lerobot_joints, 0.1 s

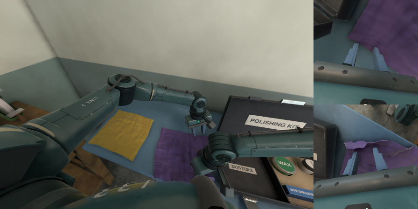R joints 93 26 -120 122 76 -65 -121, 316 -83 33, 0 -1 -100, -63 77 -1, 36. L joints 83 6 -105 68 97 -60 -92, 506 -56 34, 0 -26 -97, -48 85 -22, 36. Torso joints 434. Base. Head 20 41. Camera 108 29 530, 71 26 -66, 35 -94 0
{"right_j1.pos": 92.9, "right_j2.pos": 26.3, "right_j3.pos": -119.6, "right_j4.pos": 122.4, "right_j5.pos": 75.9, "right_j6.pos": -65.3, "right_j7.pos": -120.7, "right_grip.pos": 33, "left_j1.pos": 82.5, "left_j2.pos": 6.1, "left_j3.pos": -104.6, "left_j4.pos": 67.6, "left_j5.pos": 96.8, "left_j6.pos": -60.0, "left_j7.pos": -91.7, "left_grip.pos": 33, "t1.pos": 433.8, "forward.pos": 0.0, "left.pos": 0.0, "turn_left.pos": 0.0, "pan.pos": 20.2, "tilt.pos": 41.3}

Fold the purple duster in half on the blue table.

{"right_j1.pos": 92.9, "right_j2.pos": 26.3, "right_j3.pos": -119.7, "right_j4.pos": 122.4, "right_j5.pos": 75.9, "right_j6.pos": -65.3, "right_j7.pos": -120.7, "right_grip.pos": 33, "left_j1.pos": 82.6, "left_j2.pos": 6.1, "left_j3.pos": -104.5, "left_j4.pos": 67.7, "left_j5.pos": 96.8, "left_j6.pos": -60.1, "left_j7.pos": -91.7, "left_grip.pos": 33, "t1.pos": 433.8, "forward.pos": -0.2, "left.pos": -0.2, "turn_left.pos": 0.0, "pan.pos": 20.0, "tilt.pos": 41.3}
